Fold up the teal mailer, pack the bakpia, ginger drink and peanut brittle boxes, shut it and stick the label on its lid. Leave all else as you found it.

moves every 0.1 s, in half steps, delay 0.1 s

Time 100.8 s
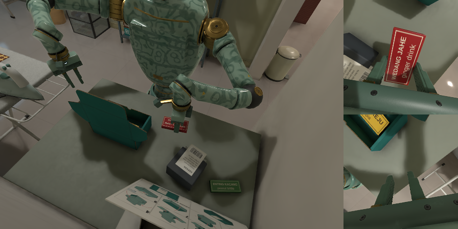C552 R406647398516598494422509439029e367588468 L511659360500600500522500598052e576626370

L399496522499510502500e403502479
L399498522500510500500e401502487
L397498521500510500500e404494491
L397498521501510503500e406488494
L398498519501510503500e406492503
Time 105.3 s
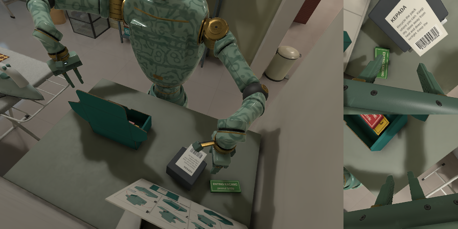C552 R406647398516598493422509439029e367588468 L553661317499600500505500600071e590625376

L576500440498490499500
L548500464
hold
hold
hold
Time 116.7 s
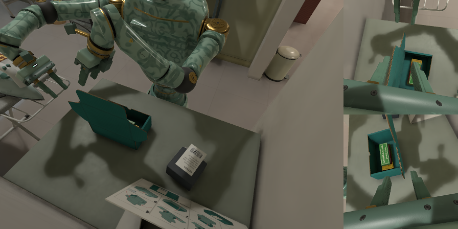C552 R407636371561574473461499408038e369600458 L437608365452587497538524589013e517608372

R540540484497500501497 L500498500500500500487
R534538486
R531538489
R520522492 L502498501
hold
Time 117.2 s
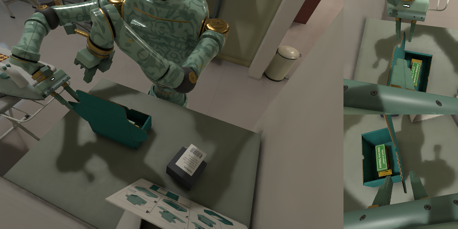C552 R416645367561574472461498408035e371603454 L437608365452587497538524589000e517608371

hold
R499498502500500500465
hold
hold
hold
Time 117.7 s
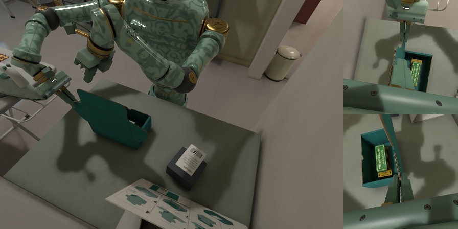C552 R416645367561574472461498408002e371603454 L437607365452587497538524589000e517608371

L496500498
L471508478499500502500
L446518461
R500502500503500499500 L448534462
R499504497 L463542472
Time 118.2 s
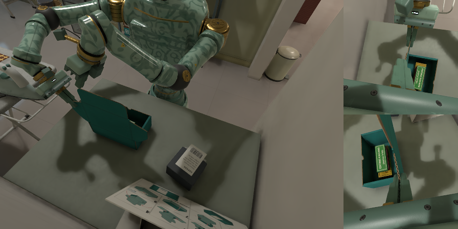C552 R416645367562574473461499408002e371603454 L428612358451587498539524589000e510608376

R501504498503500499500 L481548484
L495546497
L510522521497500501500
L519496541
L523496552496500503500
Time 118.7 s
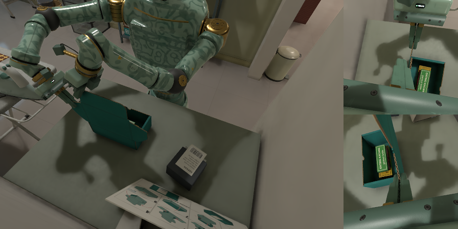C552 R416645367562574474461500408002e371603453 L428619360451587496538526589000e511615376

L523510552495500502500e520534497
R500504500 L521526547495500502500
L517536540497502501500
L513548531497502501500
L510556521497500501500
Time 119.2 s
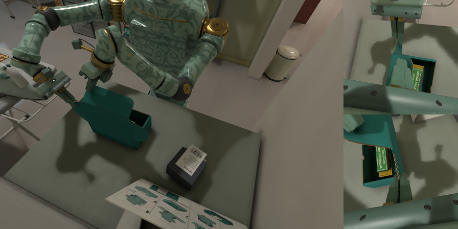C552 R416645367562574473462499408002e371603453 L432626371448585491537532587000e517626376

L504560506496500500500
L499558497496502500500e508548520
L498538495e503534515
L504512497
L524480492507500495500
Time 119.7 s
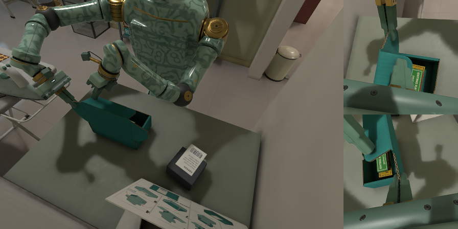C552 R416645367562574473461499408002e371603453 L433636372447584489537535586000e519635379

L548454482514500494500
L563442465514498494500
L568442452512500495500
L571444444509500496500e551450463
L573450441511500497511e553458471
